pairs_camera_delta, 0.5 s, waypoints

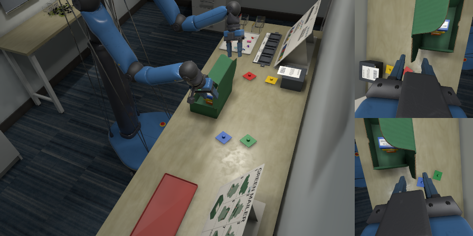R 151 -103 1302, 48 37 80, 85 4 -53, 46. L 299 -331 1497, 10 94 31, -82 -10 57, 46. Base. Camera 1923, -8 -68 -73

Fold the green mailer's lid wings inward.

R: position x=+4 y=+7 z=+27 rotation rx=+5.2 ry=-2.3 rz=+8.2 grip=-20 | L: position x=-4 y=+23 z=+13 rotation rx=+2.8 ry=-7.9 rz=+2.7 grip=-3 | base forward=+0 left=+0 turn_left=+0.0
